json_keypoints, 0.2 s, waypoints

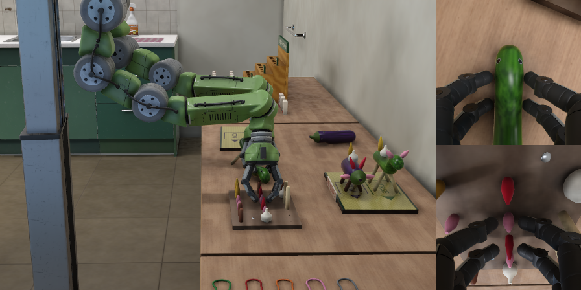R 490 -337 36, -4 -36 -93, 99 -12 0, 21, tips 19 -18 146, 18 19 146, -18 18 146, -18 -19 146. L 538 -82 33, -3 -34 -94, -98 -19 9, 34, tips 19 25 147, 18 -26 147, -18 -26 147, -18 25 147. Base. Camera 142 -1916 646, 14 95 -27, 99 -14 0
{"right": {"points": [495.5, -293.9, 148.5, 469.7, -334.3, 36.5, 510.8, -339.2, 36.5], "thumb": [18.7, -18.5, 146.2], "index": [18.4, 19.0, 146.5], "middle": [-18.4, 18.3, 146.0], "ring": [-18.4, -19.1, 146.4]}, "left": {"points": [540.8, -40.8, 145.4, 511.1, -86.9, 35.3, 564.3, -76.9, 30.2], "thumb": [18.6, 24.6, 146.8], "index": [18.4, -25.8, 146.8], "middle": [-18.4, -25.8, 146.8], "ring": [-18.4, 25.3, 146.9]}, "base": [0.0, 0.0, 0.000]}

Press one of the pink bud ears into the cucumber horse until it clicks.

{"right": {"points": [495.6, -293.9, 148.4, 469.9, -334.4, 36.5, 510.8, -339.2, 36.4], "index": [18.4, 18.5, 146.1], "middle": [-18.4, 17.8, 146.0], "ring": [-18.4, -19.2, 146.3]}, "left": {"points": [540.9, -40.8, 145.4, 516.2, -85.9, 34.7, 559.2, -77.8, 30.5], "thumb": [18.6, 18.9, 146.8], "index": [18.4, -20.2, 146.8], "middle": [-18.4, -20.1, 146.8], "ring": [-18.4, 18.6, 146.9]}, "base": [-0.2, 0.1, 0.000]}
